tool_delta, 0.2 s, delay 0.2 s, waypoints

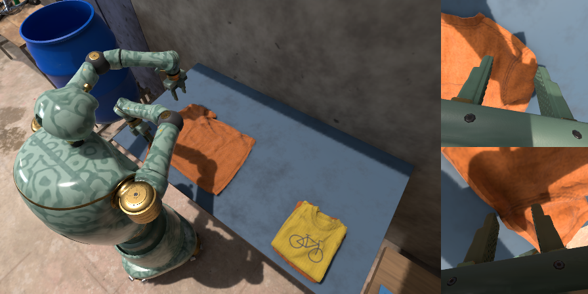R -419 973 650, 26 94 -20, 75 -33 -57, 39. L -275 896 870, 0 100 0, 60 0 80, 50. Base. Camera 1020, -7 85 52, 100 8 0

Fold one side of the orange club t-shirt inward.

R500519460500499500505 L500500500501500502500 B500500500
